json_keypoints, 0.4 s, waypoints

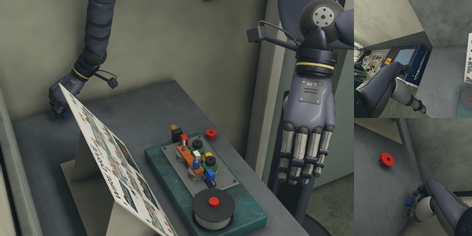R 117 -754 903, -13 -38 -91, 94 -33 0, 14, tips 15 26 124, 15 67 125, 6 43 74, -10 40 66, -21 39 60. L 503 -78 1239, 0 0 -100, -100 0 0, 96, tips 15 12 123, 21 -106 124, 4 -106 125, -13 -107 122, -28 -104 102. Camera 1074 -126 1739, -76 -20 -62, -26 97 0
{"right": {"points": [133.4, -707.8, 1012.1, 101.6, -748.3, 902.5, 133.3, -759.4, 902.5], "thumb": [15.2, 26.3, 123.8], "index": [15.2, 66.7, 125.0], "middle": [6.3, 43.2, 73.9], "ring": [-9.8, 40.0, 65.9], "little": [-21.3, 39.4, 59.8]}, "left": {"points": [503.0, -78.4, 1358.7, 445.0, -78.4, 1238.8, 561.0, -78.4, 1238.7], "thumb": [15.0, 12.0, 123.1], "index": [21.1, -105.6, 124.2], "middle": [4.0, -106.2, 125.3], "ring": [-12.6, -106.9, 121.5], "little": [-28.2, -104.4, 102.2]}}

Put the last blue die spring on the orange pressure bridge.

{"right": {"points": [133.5, -707.7, 1009.0, 103.8, -748.9, 899.3, 131.8, -758.4, 899.2], "thumb": [15.2, 29.1, 124.4], "index": [15.4, 63.0, 124.9], "middle": [6.6, 43.6, 74.4], "ring": [-9.9, 40.3, 65.5], "little": [-21.2, 39.3, 58.8]}, "left": {"points": [502.7, -78.4, 1358.7, 444.7, -78.9, 1238.7, 560.7, -77.9, 1238.7]}}
